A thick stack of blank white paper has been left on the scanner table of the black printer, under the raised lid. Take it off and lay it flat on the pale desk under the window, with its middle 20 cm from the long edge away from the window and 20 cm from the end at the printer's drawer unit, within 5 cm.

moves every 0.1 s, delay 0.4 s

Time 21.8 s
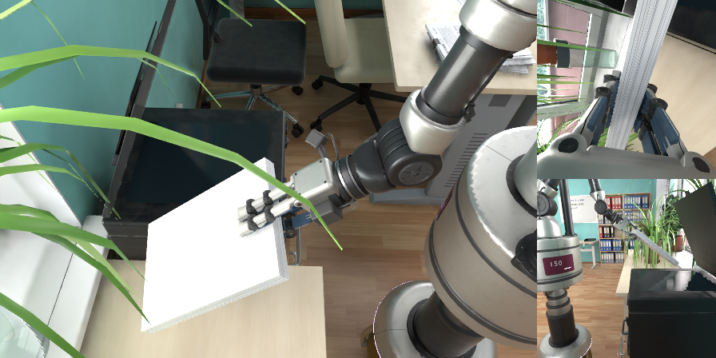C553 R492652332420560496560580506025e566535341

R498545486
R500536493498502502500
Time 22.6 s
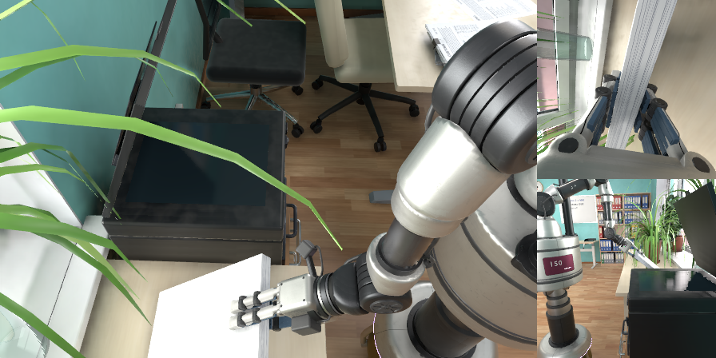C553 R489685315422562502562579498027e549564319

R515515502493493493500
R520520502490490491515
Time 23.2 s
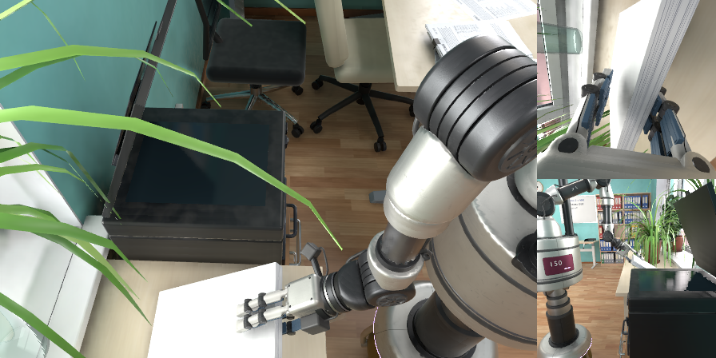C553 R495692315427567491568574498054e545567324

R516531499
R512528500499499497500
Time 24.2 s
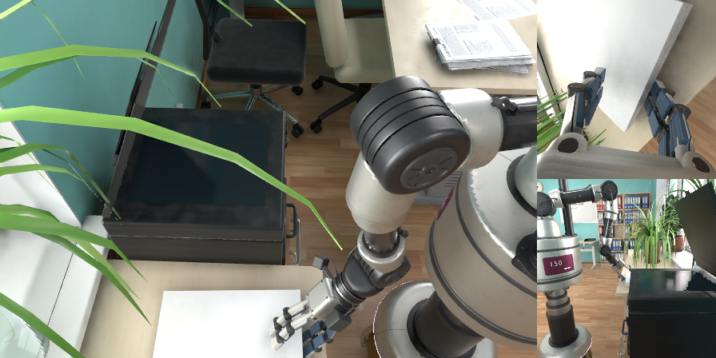C553 R512717315446579471583556497068e536584331

hold
hold
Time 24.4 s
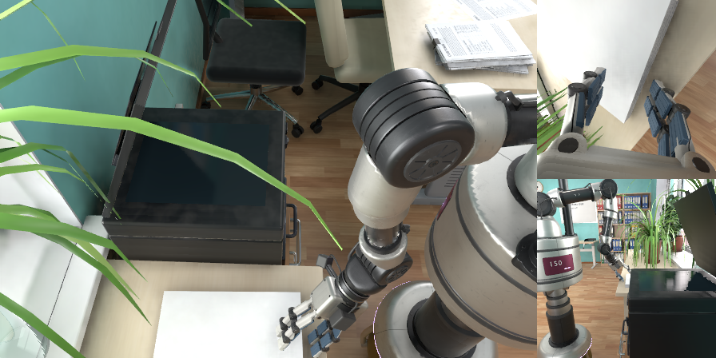C553 R516717315451582471586551497071e536583331

hold
hold
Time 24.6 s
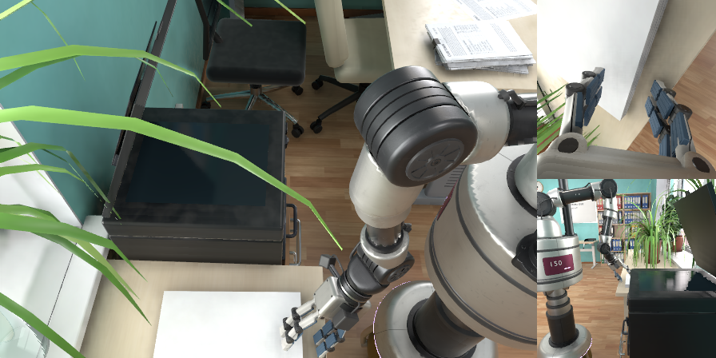C553 R516717315451582471586550497071e537583331

R500493500500500500503
R501485500500500500512
R502473500
R502465500500500500514
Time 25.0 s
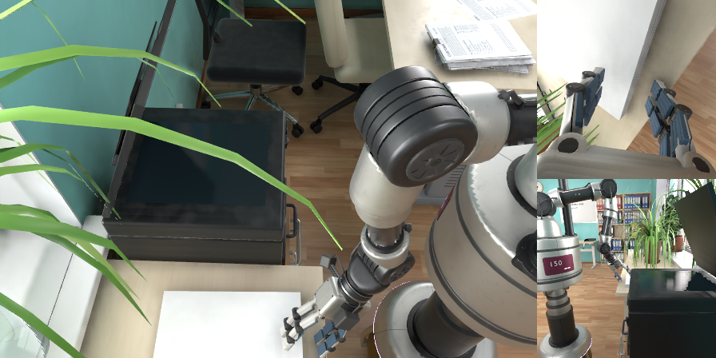C553 R516717316451582471586550497071e537583331

R502459500
R502460500500500500509
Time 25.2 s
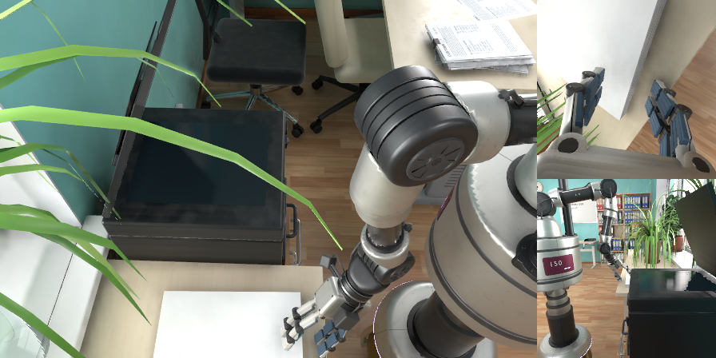C553 R517714316451582471586550497078e537580331

R502468499
R501479499
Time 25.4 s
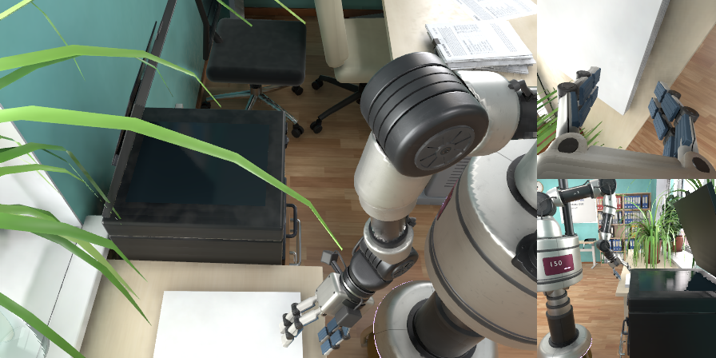C553 R517709316451582471586550497084e540573332

R500490499
R500497500
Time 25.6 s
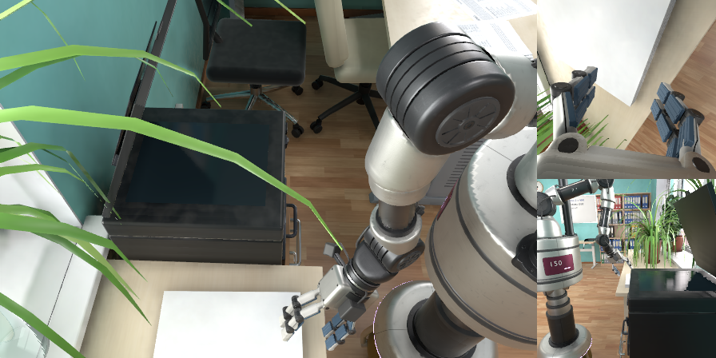C553 R518699316451582471586550497095e543564333

hold
hold
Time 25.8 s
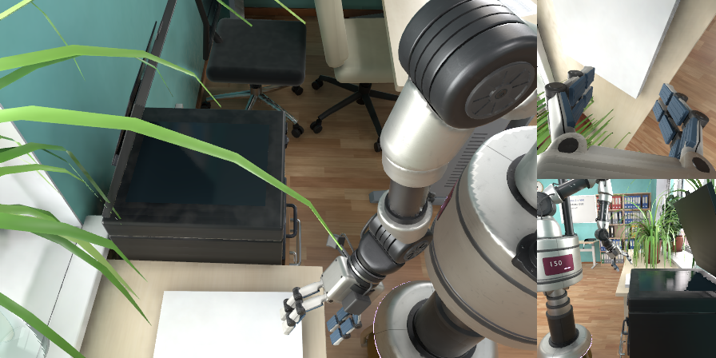C553 R518694315451582471586550497095e546559333

hold
hold
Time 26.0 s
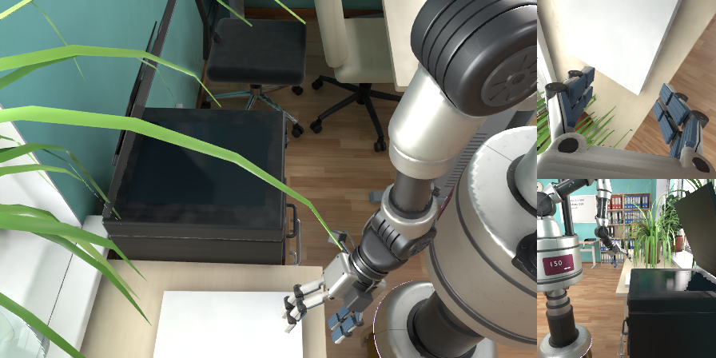C553 R518693315451582471586550497095e547558333

hold
hold
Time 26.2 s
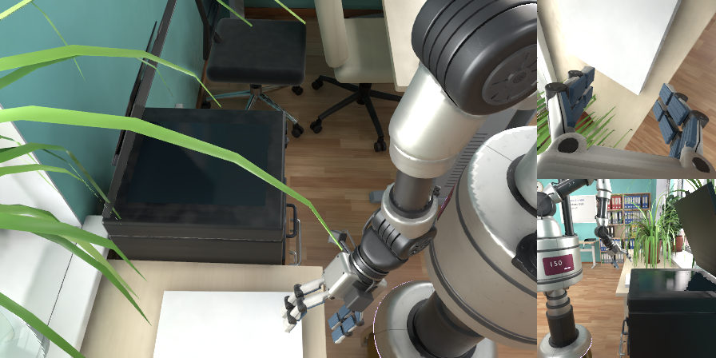C553 R518693315451582471586550497095e546558333

hold
hold
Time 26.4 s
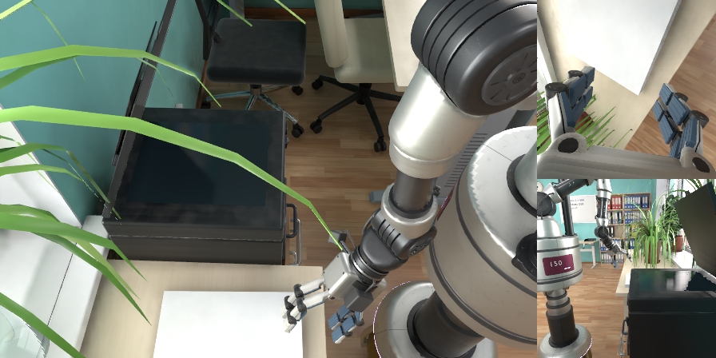C553 R518693315451582471586550497095e546558333

hold
hold
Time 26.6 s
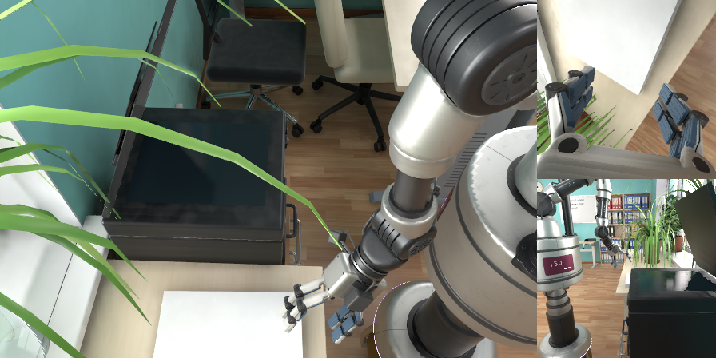C553 R518693315451582471586550497095e546558333

hold
hold
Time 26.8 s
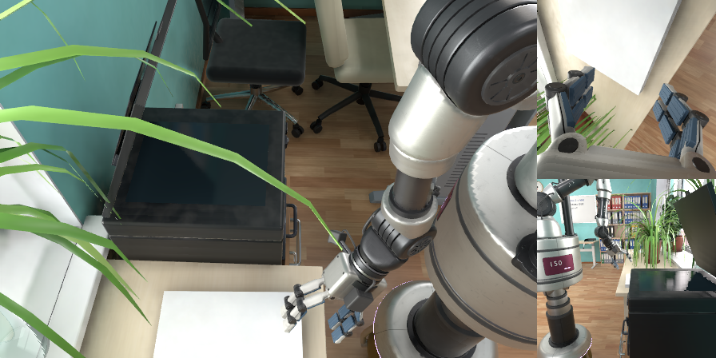C553 R518693315451582471586550497095e546558333

done
